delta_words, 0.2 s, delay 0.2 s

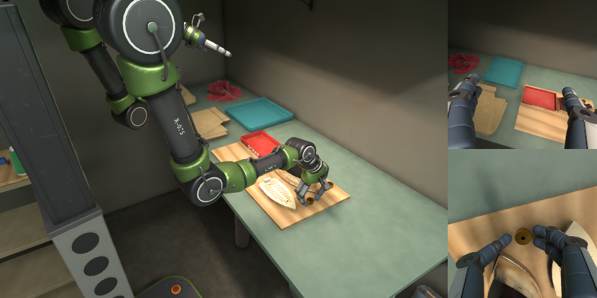R 277 718 752, 0 100 0, -95 0 -32, 34, tips 0 -26 145, 12 25 146, -12 25 146. L -44 287 1139, 65 58 50, 61 -1 -79, 126, tips 0 75 145, 12 -74 147, -12 -74 147. Base. Camera 1646, -2 55 84, 100 4 0

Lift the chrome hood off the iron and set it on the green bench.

R left 1 up 62 away 5 tipaway 2 tipleft 1 open 6t500497500i500503500m500504500 L right 0 tipaway 0 B500500500
